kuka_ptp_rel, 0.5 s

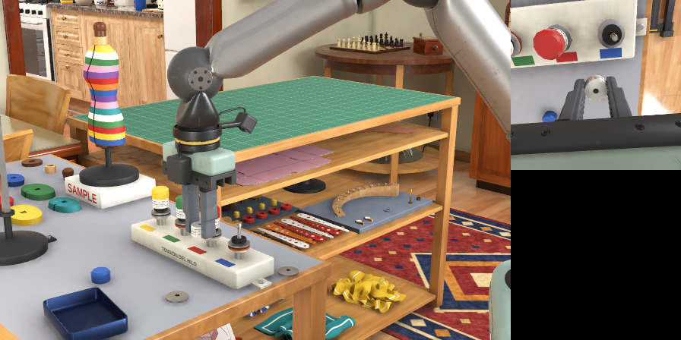R joints 4 32 31 90 -18 63 -28, 562 172 89, 0 0 -100, -87 50 0, 26. Torso joints 393. Base. Camera 207 1084 465, 27 -92 -29, -96 -28 0

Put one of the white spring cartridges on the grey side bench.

PTP_REL {A1 -9.25, A2 16.14, A3 -3.11, A4 -21.88, A5 -3.92, A6 5.70, A7 1.55}
GRIP(0.0)
